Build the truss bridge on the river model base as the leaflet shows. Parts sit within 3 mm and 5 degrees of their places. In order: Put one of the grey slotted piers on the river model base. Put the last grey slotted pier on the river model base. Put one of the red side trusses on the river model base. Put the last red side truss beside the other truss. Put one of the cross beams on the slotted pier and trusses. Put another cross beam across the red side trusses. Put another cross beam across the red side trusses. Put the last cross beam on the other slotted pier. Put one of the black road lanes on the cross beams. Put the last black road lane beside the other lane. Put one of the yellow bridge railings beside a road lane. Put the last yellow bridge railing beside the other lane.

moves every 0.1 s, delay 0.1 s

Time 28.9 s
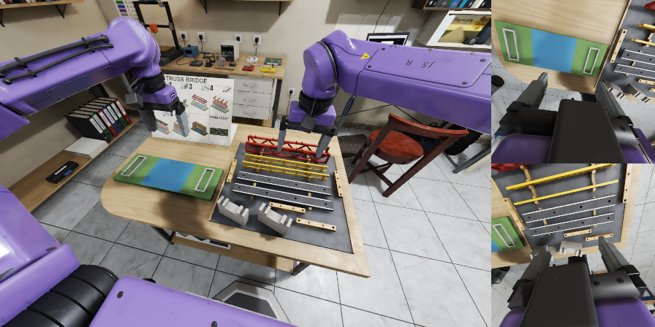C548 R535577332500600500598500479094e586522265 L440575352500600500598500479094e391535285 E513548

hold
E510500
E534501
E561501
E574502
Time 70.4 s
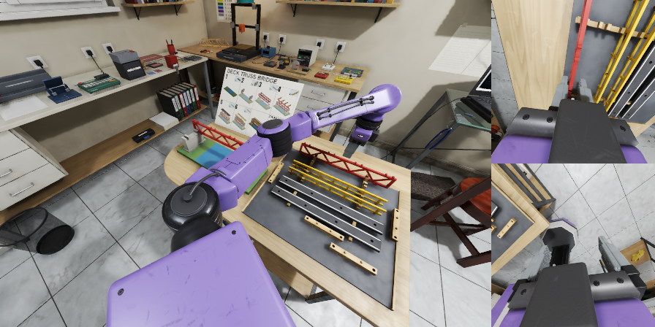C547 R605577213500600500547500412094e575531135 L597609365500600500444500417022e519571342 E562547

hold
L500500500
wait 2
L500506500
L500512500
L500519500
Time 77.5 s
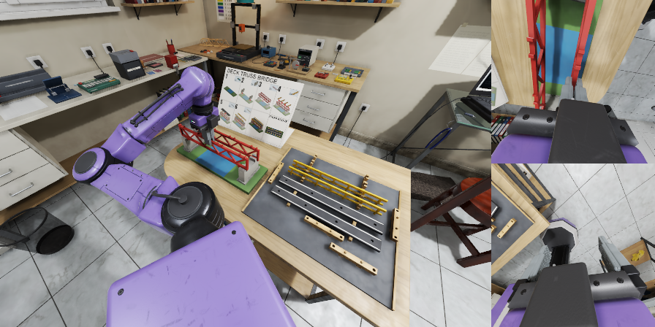C547 R605577213500600500547500412094e575531135 L463601371500600500443500418007e408577316 E562547

L500506500
L500506500
L500506500
L500506500
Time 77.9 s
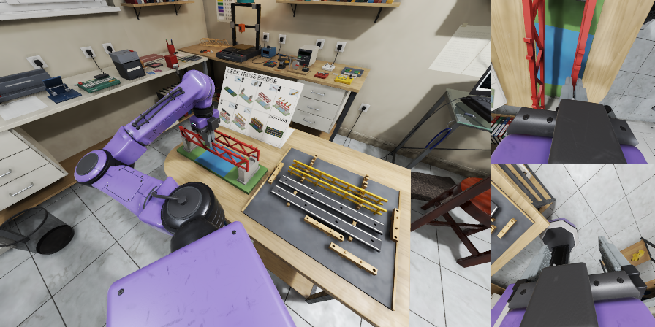C547 R605577213500600500547500412094e575531135 L463603371500600499443500418007e408579316 E562547

L500504500
hold
L500502500500500500500
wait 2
L500501500500500500523
L500500500
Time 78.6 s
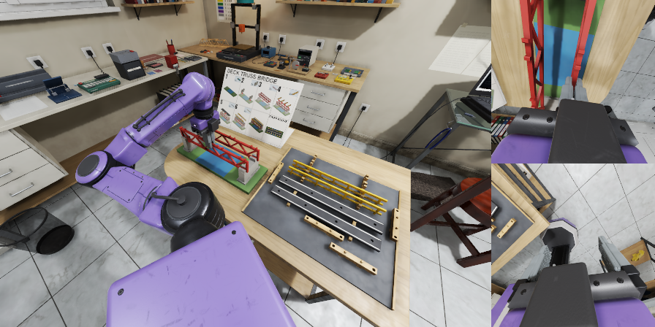C547 R605577213500600500547500412094e575531135 L463604372500600500443500418007e408579316 E562547

hold
hold
hold
hold
hold
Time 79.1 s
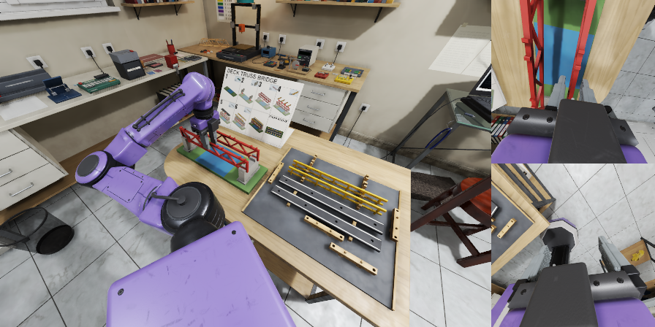C547 R605577213500600500547500412094e575531135 L463604371500600500443500418030e408579316 E562547

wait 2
L500491500
L502482499500499500500
L513475497500495500500
L526474494500489500500
L541476492500481500500
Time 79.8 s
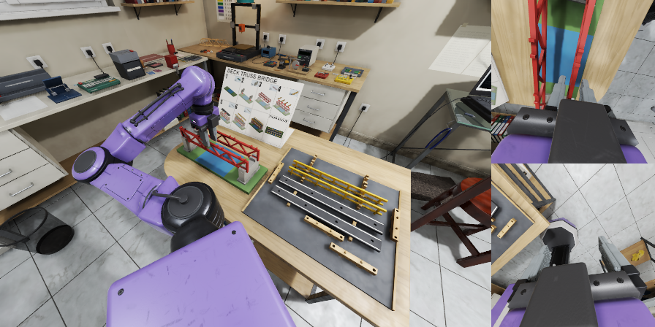C547 R606577213500600500547500412094e575531135 L466598371500600500446500416030e409572318 E562547

L551480490500474500500
L558485489500469500500
L560489488500466500500
L561496487500464499500e532485535
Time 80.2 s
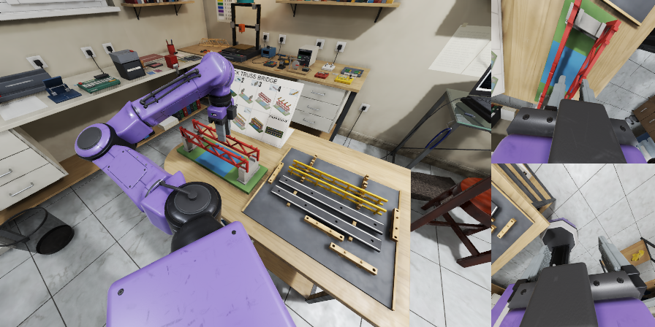C547 R605577213500600500547500412094e575531135 L484590367499600500476500403030e417561329 E562547

L561502487500463499500e535496537
L560507488500462499500e539508539
L560511488500461499500e546521541
L557518489500462499500e548527537
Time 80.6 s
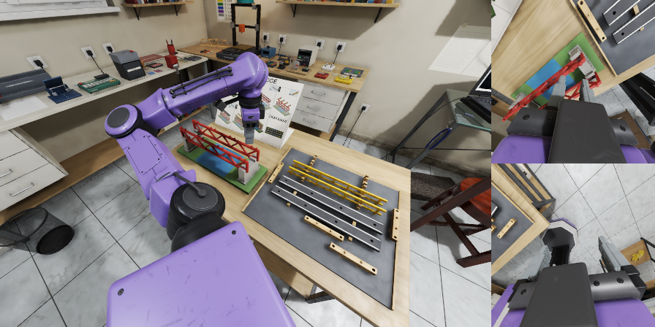C547 R605577213500600500547500412094e575531135 L506591363499600500522500402030e431562343 E562547

L554526489500463499500e544527530
L545537491500464499500e535521520
L536545492501466499500e524515512
L524550495501470499500
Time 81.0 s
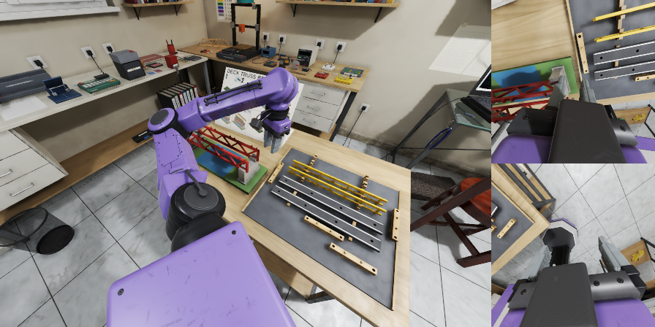C547 R605577213500600500547500412094e574531135 L524602359499600499564500423030e445571352 E562547

L515549497501475499500
L507540499500483499500
L503529500500490499500
L500518501500495500500
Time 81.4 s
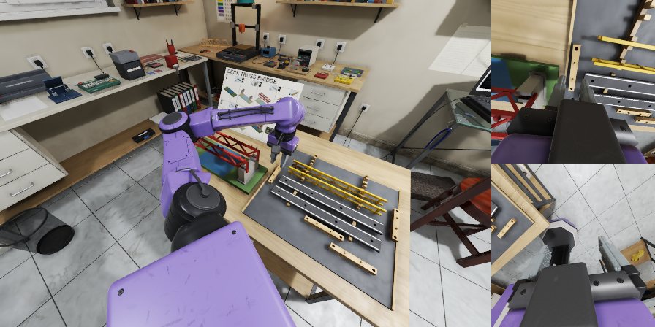C547 R605577213500600500547500412094e575531135 L530618358500600500583500444030e447573352 E562547

L500510501
L500504500501499500500
L500501500
hold
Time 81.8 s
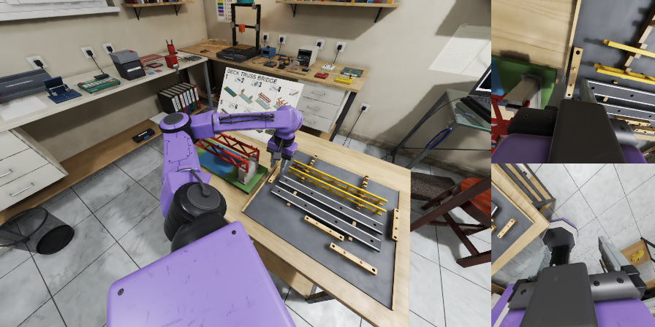C547 R605577213500600500547500412094e575531135 L530622358499600500585500447030e447573352 E562547

hold
hold
L500505500
L499511500
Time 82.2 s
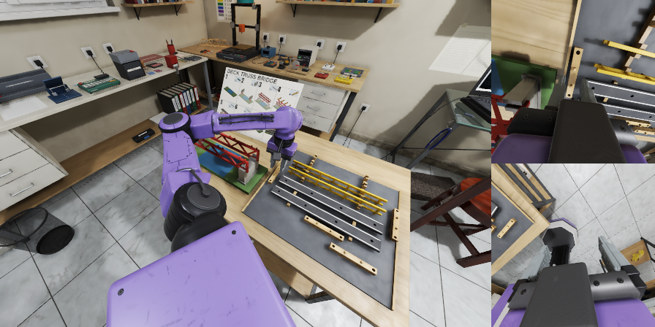C547 R605577213500600500547500412094e575531135 L530622358500600500585500447030e446573352 E562547

L499518500499500499500
L499520500
L500519500
L500514500500500500500
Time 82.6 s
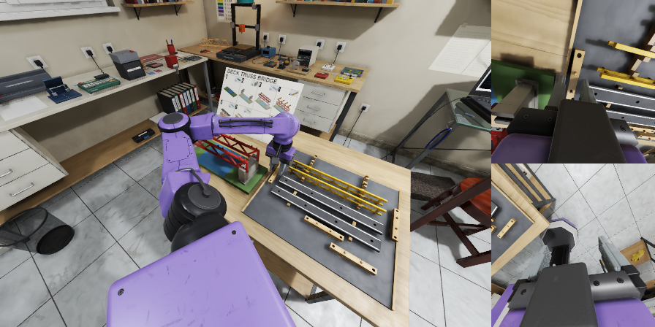C547 R605577213500600500547500412094e575531135 L529629358500600499585499447030e446573352 E562547

L500508500
L500503500
hold
hold
L500500500500500500470
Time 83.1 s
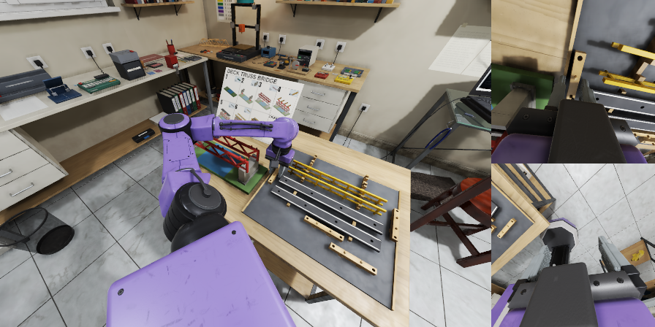C547 R605577213500600500547500412094e575531135 L529631358500600500585500447030e446573352 E562547

hold
hold
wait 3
L499491497
L498482494
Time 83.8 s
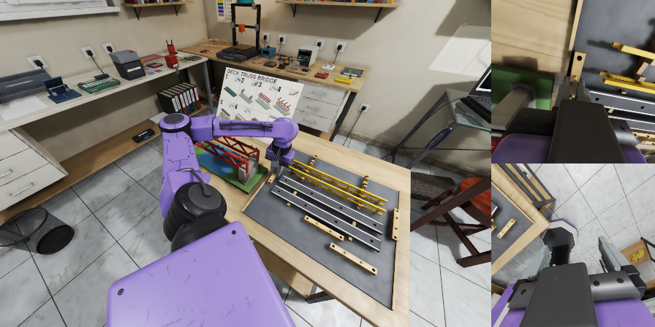C547 R605577213500600500547500412094e575531135 L529631358500600500585500447015e446573352 E562547

L494469488
L490461482
L483452479
L477448480
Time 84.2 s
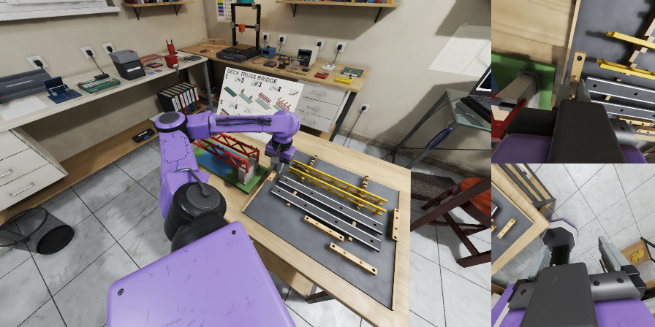C547 R605577213500600500547500412094e575531135 L527620354501600500585499447015e442570350 E562547

L469447486500501501500e478490488
L463448492e476492485
L457452499499501501500e470492480
L452457505e466491475
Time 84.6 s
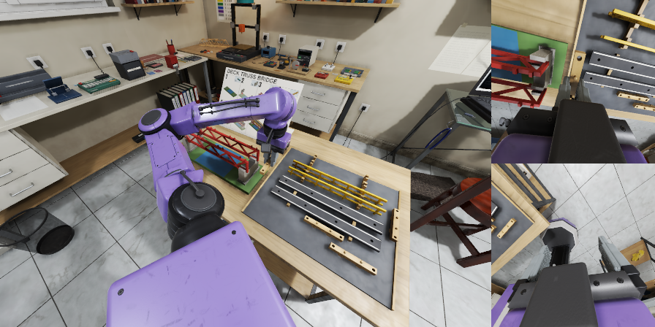C547 R605577213500600500547500412094e575531135 L516600349501600501584500446015e433566345 E562547

L448464512499501501500
L446469518
L445475523
L444478527500501501500
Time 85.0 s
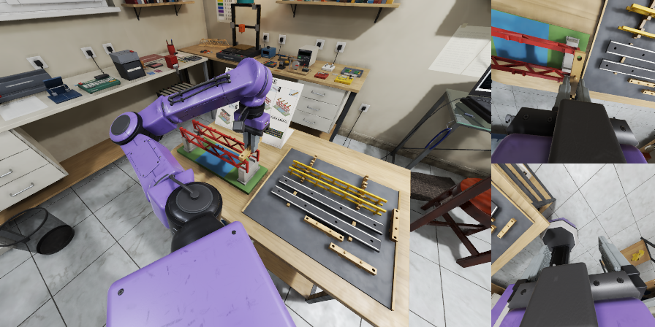C547 R606578213500600500547500412094e575531135 L498588353501600500584499446015e420564333 E562547

L444482530
L444486533
L445490535e485491474
L445493537500501501500e488487476
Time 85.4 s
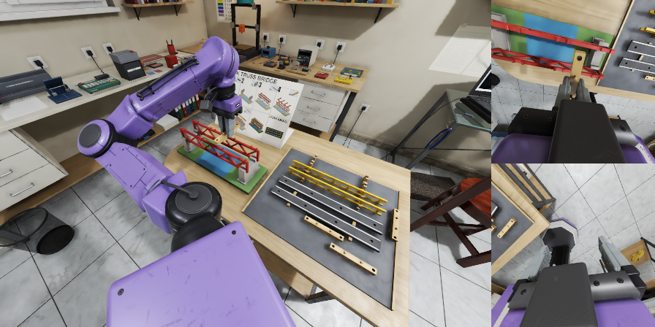C547 R606578213500600500547500412094e575531135 L478582364501600499583499445015e413562322 E562547

L446495538e492488482
L447497540e496493490
L448502541e499496496
L449508542501501501500e501500502
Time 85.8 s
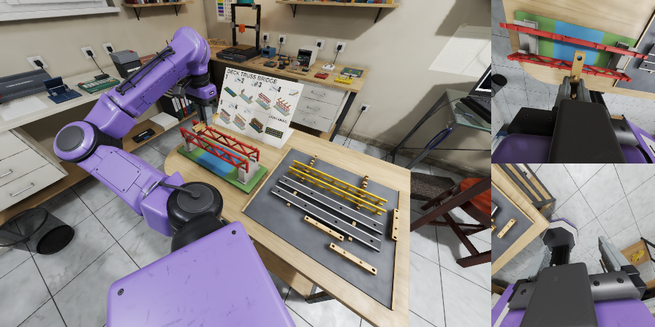C547 R605577213500600500547500412094e575531135 L458580378501600499583499444015e411558318 E562547

L452514543e503504507
L456520543e505508512
L464527540e506511514
L473531534
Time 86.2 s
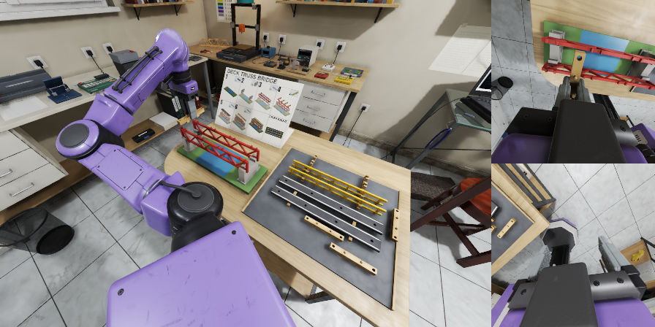C547 R606577213500600500547500412094e575531135 L442585393501600499582499443015e412560321 E562547

L485530524
L493524514
L498516506
L500509502
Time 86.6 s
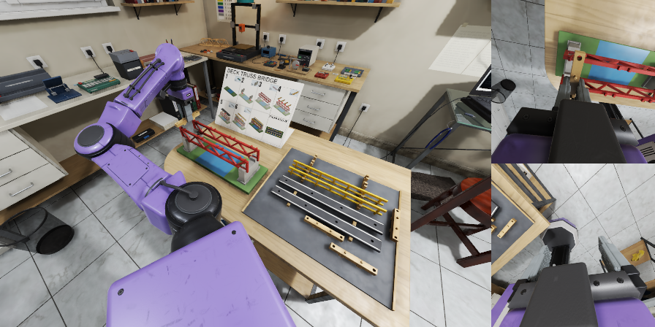C547 R605577213500600500547500412094e575531135 L436595401500600499582500443015e413565324 E562547

hold
hold
hold
hold
L500500500
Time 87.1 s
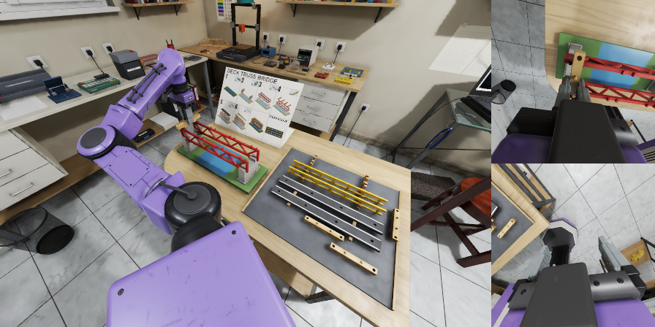C547 R605577213500600500547500412094e575531135 L436597401500600500582500443015e413566324 E562547

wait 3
L500501500500501500500
L500503500
L500504500501501501500
L500505500
L500504499
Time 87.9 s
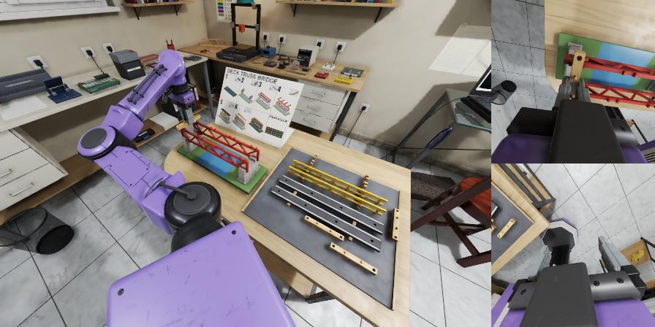C547 R605577213500600500547500412094e575531135 L436598401499600500582501442015e413567324 E562547

L500504499
L500504500
L500504500
L500504500
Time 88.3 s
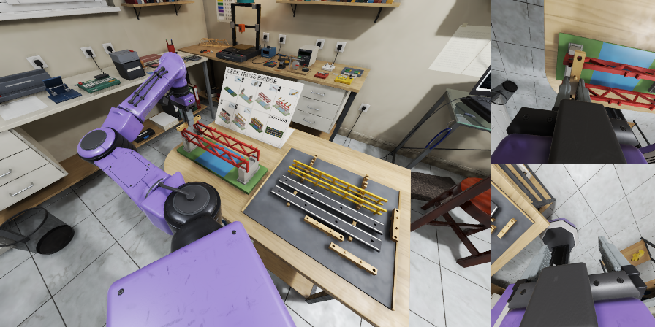C547 R605577213500600500547500412094e575531135 L436599401499600501582501442015e413568324 E562547

L500503500
hold
L500502500
hold
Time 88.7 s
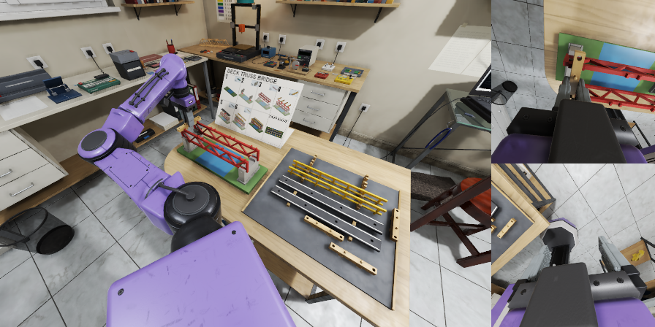C547 R605577213500600500547500412094e575531135 L436600401499600501582501442015e413568324 E562547

hold
L500501500500500500540
L500500500500500500540
L500500500500500500533
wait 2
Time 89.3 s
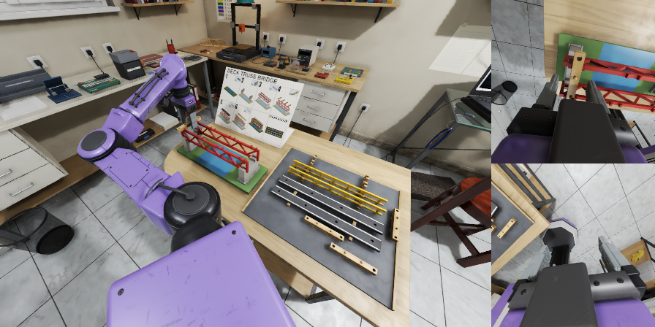C547 R605577213500600500547500412094e575531135 L436600401499600501582501442056e413568324 E562547

hold
hold
L500491500
L502481498
L512474490
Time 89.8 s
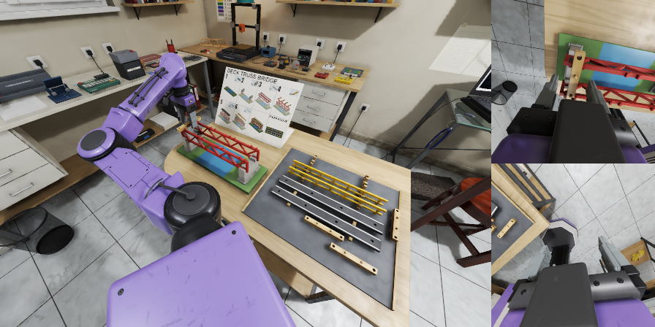C547 R606577213500600500547500412094e575531135 L436598401499600500582501442056e413567324 E562547

L525475479
L537480469e496485490
L546487463
L550493459
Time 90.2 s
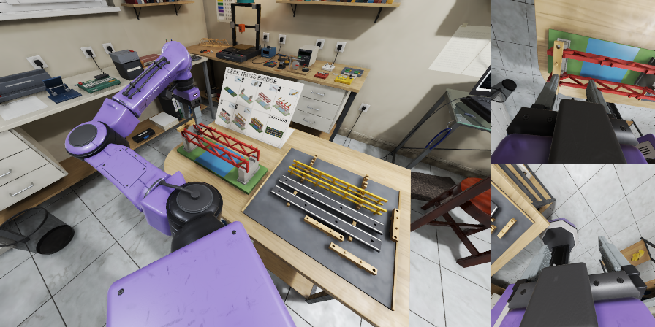C547 R605577213500600500547500412094e575531135 L448590392498600501582502442056e412561321 E562547

L551497458
L551500457
L551502457e502491499
L551504457499499499500e503495503
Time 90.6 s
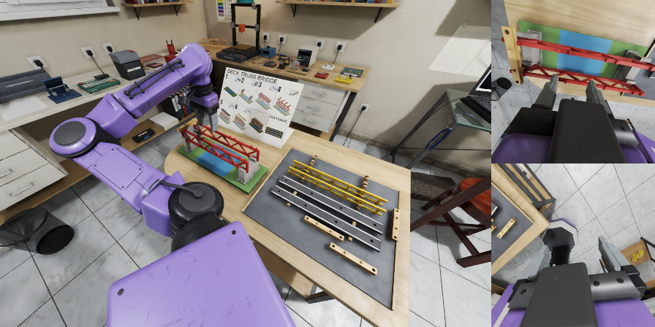C547 R605577213500600500547500412094e575531135 L464589379498600501582502442056e411557318 E562547

L552505458
L551506458
L551507458
L551508457
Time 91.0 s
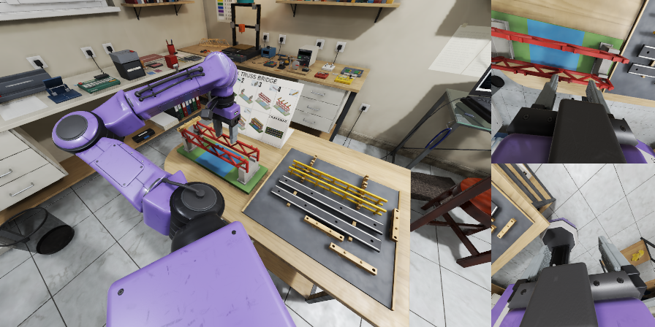C547 R605577213500600500547500412094e575531135 L483591364498600501582502443056e413554320 E562547

L552509458e520499528
L551510458e525511537
L551511458499500498500e533524545
L551511458e542533550
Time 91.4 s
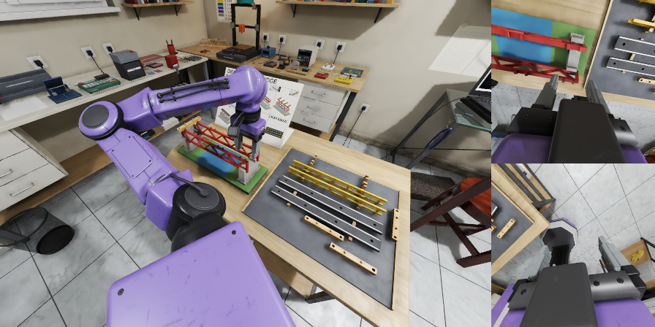C547 R605577213500600500547500412094e575531135 L503595347499600501582502443056e423556334 E562547

L551512459e556537551
L551513459499500499500e565539548
L551514458e571537540
Re500499501 L550515458e573527530
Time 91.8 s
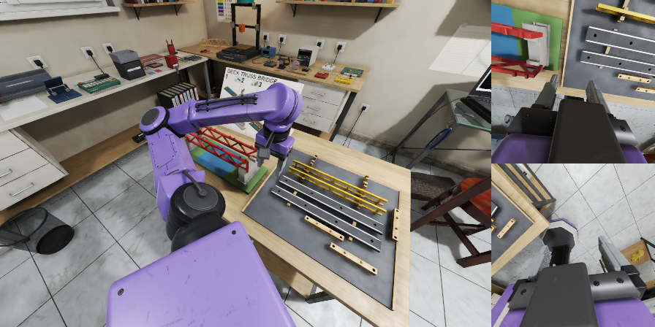C547 R605577213500600500547500412094e575531135 L522599332499600500582501443056e445570351 E562547

L550516458e572517521
L549517460e570511513
L548519460e568511506
L548523461e565513500
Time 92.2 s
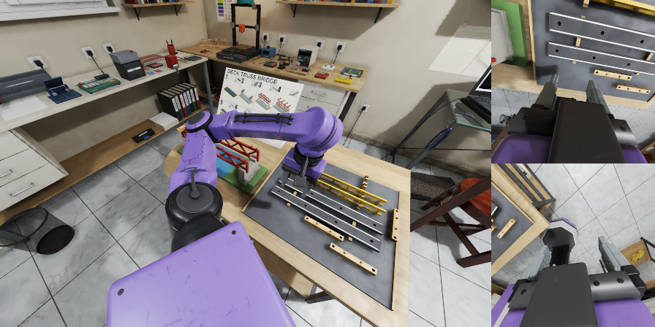C547 R605577213500600500547500412094e574531135 L540606317499600500582501443056e471575358 E562547

L547525462e563517494
L543528465e557520489
L537529469e545523488
L527527478
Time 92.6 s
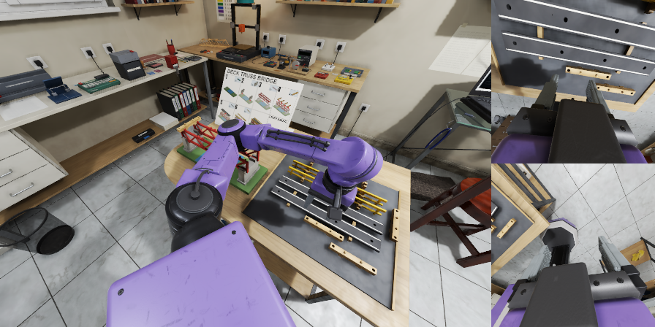C547 R605577213500600500547500412094e574530135 L555615304499600500582501443056e492582355 E562547

L517522486
L508515494
L504509498
hold
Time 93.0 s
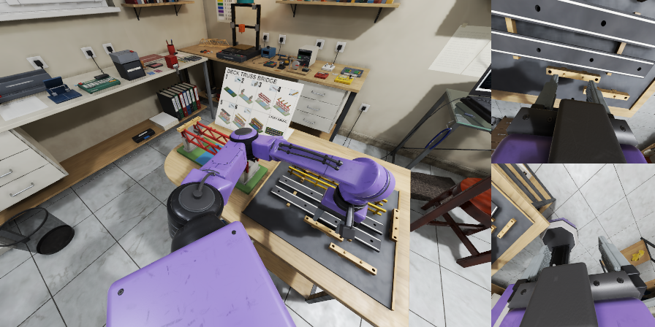C547 R605577213500600500547500412094e574531135 L560622301500600500582500443056e497586352 E562547

hold
hold
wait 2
L500507500500499500507
L500514500
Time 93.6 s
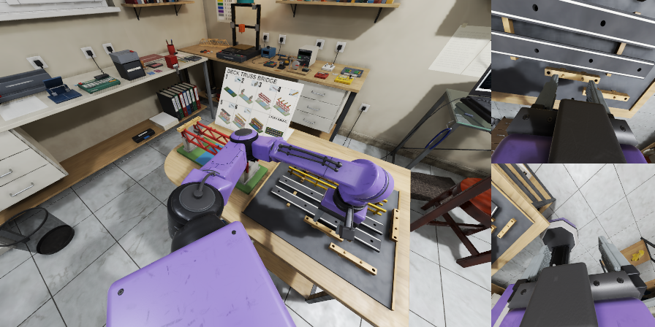C547 R605577213500600500547500412094e575531135 L560622301500600500582500443063e497587352 E562547

L500518500e497514498
L499516500
L500500503
R500499504
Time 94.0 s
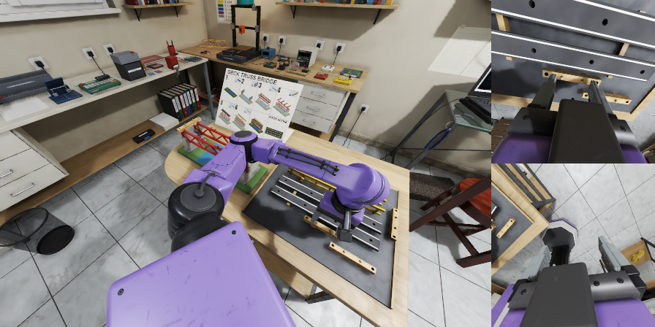C547 R606578213500600501547501412094e575531136 L561625301500600500583500444063e497588353 E562547

L500501502500500500500
hold
R500499502
Re506508498 L500501502
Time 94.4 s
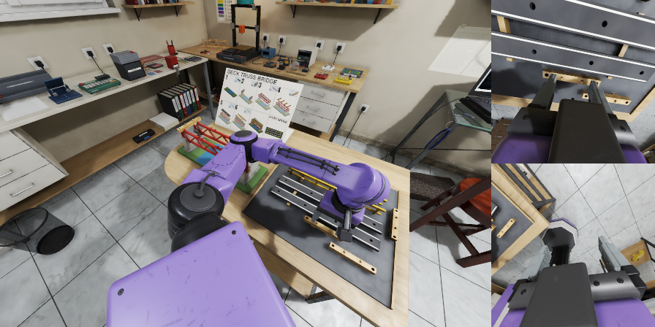C547 R605578213500600501547501412094e575531136 L561625301500600501583500444063e497588353 E562547

Le500496501
hold
Le499491502
hold
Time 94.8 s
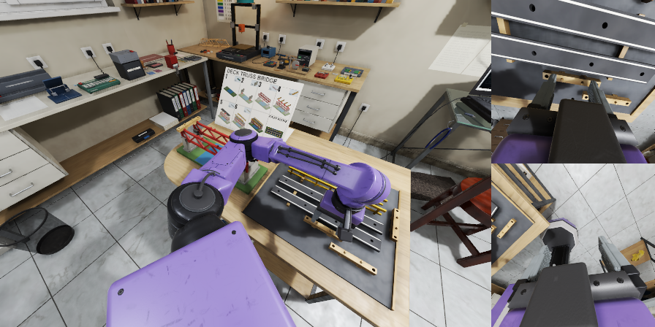C547 R606577213500600500547500412094e576532135 L561625301500600500583500444063e497586352 E562547

hold
hold
hold
L500497500
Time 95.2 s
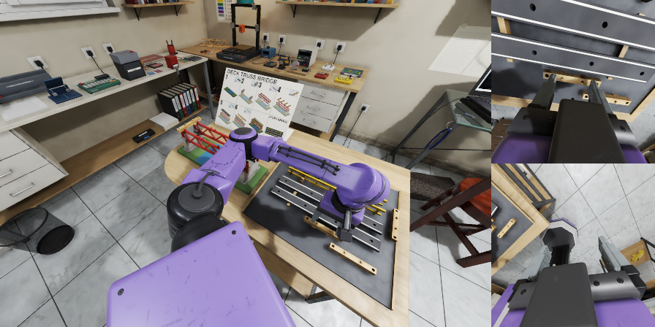C547 R606577213500600500547500412094e576533135 L561625301500600500583500444063e497586353 E562547

L500494500
L500493500
hold
L500498500
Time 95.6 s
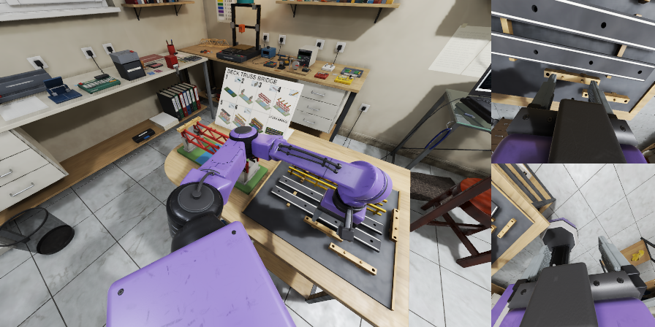C547 R606577213500600500547500412094e576533135 L561623301500600500583500444063e497584353 E562547

hold
hold
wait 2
L499506500
L498512499
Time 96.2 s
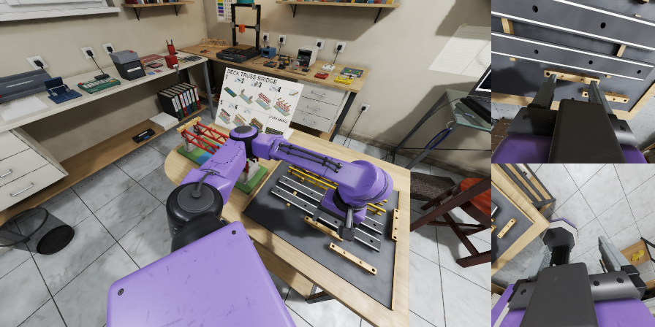C547 R606577213500600500547500412094e576533135 L561623301500600500583500444063e497584353 E562547

L498515499
L499514499
hold
L500504500
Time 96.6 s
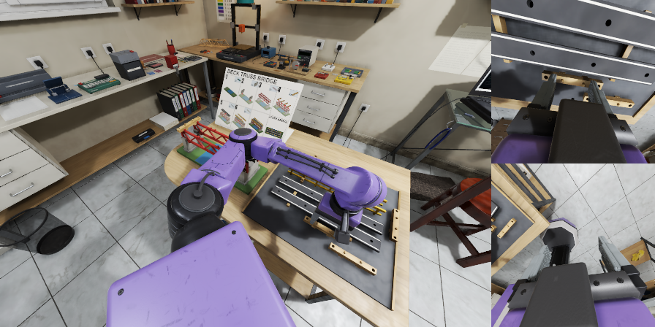C547 R606577213500600500547500412094e576533135 L560628301500600500583500444063e496587353 E562547

hold
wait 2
L500500500500500500460
L500500500500500500460
L500500500500500500460
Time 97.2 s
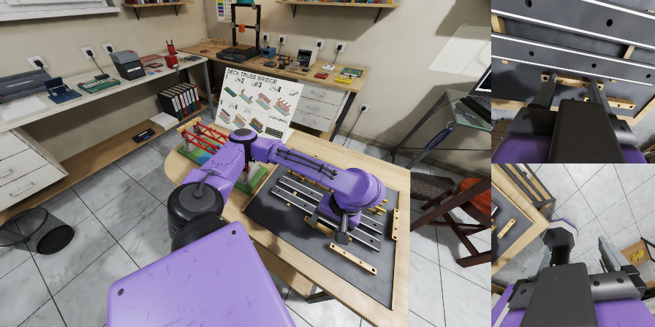C547 R606577213500600500547500412094e576533135 L560628301500600500583500444048e496587353 E562547

L500500500500500500490
L500500500500500500490
L500500500500500500490
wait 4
L497491502500501500500e498498501
L494482505500502500500e495493503
L486470512500506500500e487485506
